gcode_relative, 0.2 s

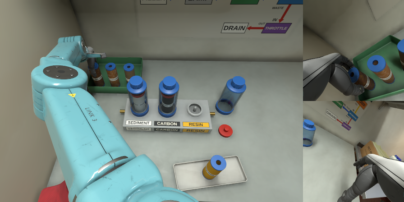R 460 -105 258, 0 0 -100, 100 0 0, 96, tips 15 -12 123, 21 106 124, 4 106 125. L 414 784 115, 1 0 -100, -71 -71 0, 54, tips 15 -13 124, 21 -82 125, 4 -81 125. Base. Camera 71 256 671, 48 32 -82, 53 -85 -2

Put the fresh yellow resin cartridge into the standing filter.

T2 G91 G1 X0.0 Y0.1 Z12.2 A0.0 B0.0 C0.0 S56.9
T2 M100 (thumb) 0.1 2.5 0.0
T2 M100 (index) 0.4 -1.6 0.0
T2 M100 (middle) 0.0 -2.1 0.0
